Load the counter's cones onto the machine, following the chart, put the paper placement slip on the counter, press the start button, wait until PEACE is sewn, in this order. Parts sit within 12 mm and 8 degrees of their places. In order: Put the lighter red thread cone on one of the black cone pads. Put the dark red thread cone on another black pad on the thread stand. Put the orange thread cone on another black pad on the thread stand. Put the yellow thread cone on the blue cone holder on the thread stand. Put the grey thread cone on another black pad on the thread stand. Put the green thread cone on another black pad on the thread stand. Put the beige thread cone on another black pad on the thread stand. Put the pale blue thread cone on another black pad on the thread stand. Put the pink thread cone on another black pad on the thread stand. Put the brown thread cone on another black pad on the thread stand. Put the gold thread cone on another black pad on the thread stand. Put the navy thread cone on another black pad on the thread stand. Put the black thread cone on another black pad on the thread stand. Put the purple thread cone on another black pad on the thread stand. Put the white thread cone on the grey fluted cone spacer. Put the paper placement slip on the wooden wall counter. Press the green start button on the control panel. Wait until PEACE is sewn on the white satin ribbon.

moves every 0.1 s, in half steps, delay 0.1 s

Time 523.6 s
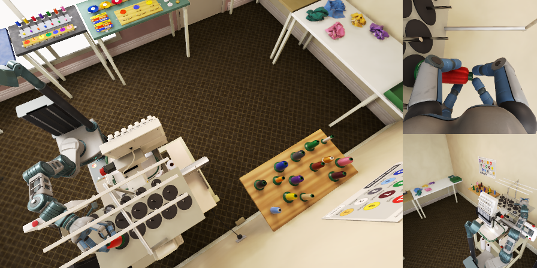C568 R404727216588513455476430433039t500462657i520500651m500520651r463500657e297744291

R500518500i499497500r519494493
R500514500i499497499r519494493
R500508500i499497499r519494493
Ri499497499r519494493
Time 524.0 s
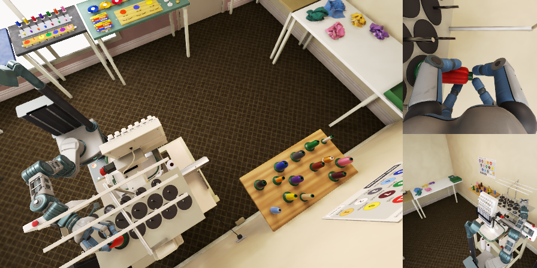C568 R404731216588514455477430433039t500462657i520500651m500520651r463500657e296743291

Ri499497500r519494493
Ri499497500r519494493
Ri499497500r519494493
Rt500507498i499498500r513497496
Rt500502500i500499500r504499499
Rt500499500i501500500m500501500r499500500
Rt500497500i504500500m500504500r497500500
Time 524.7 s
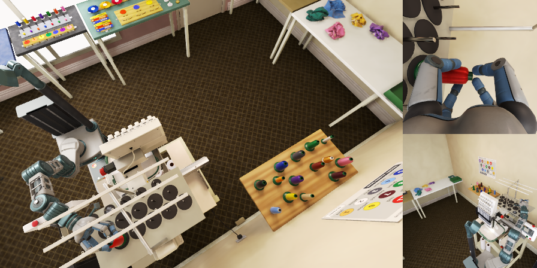C568 R404731216588514455477430433040t500461657i520500651m500520651r462500658e296743291

Rt500495500i508500501m500508502r495500500
Rt500493500i517500504m500517504r493500500
Rt500494500i517500505m500518505
Rt500499500i515500504m500515504r498500500
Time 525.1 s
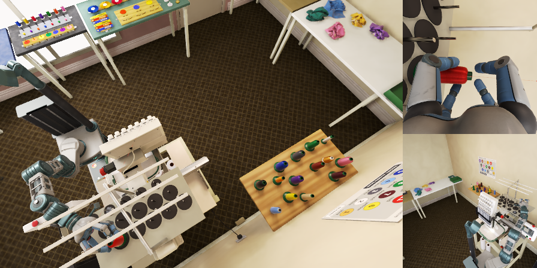C568 R404731216588514455477430433057t500455657i531500653m500531654r456500658e296743291

Ri510500503m500510503
hold
Rr501500500
Rm500502500
Ri501500500
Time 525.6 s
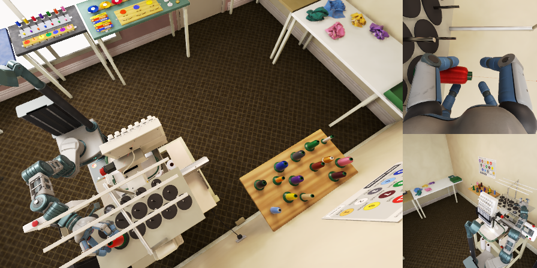C568 R404731216588514455477430433070t500455657i543500657m500544657r455500658e296743291

Ri501500500m500501500
R500492500
R498478501
R497458502498500497500
R493438504495500491500
R480444509495500491500
